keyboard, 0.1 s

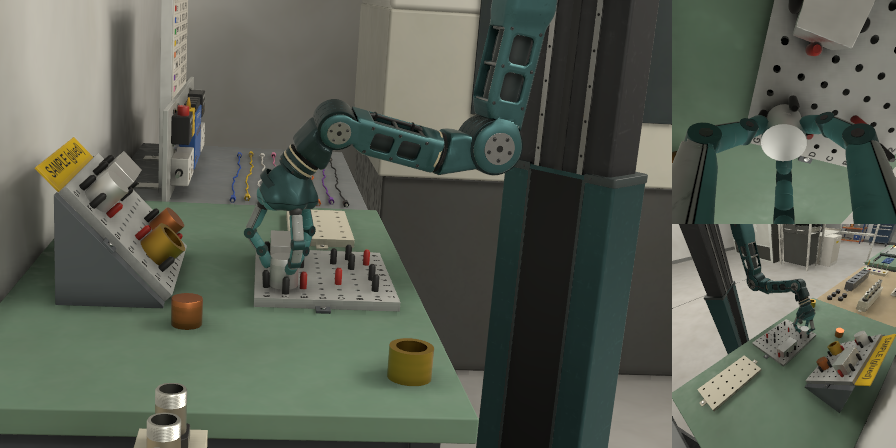R -58 438 1482, 0 100 0, 99 0 -14, 39, tips 0 -28 151, 24 14 151, -24 14 151. Base. Camera 499, 1 24 97, 100 -6 0

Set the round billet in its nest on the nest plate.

> f1 x15
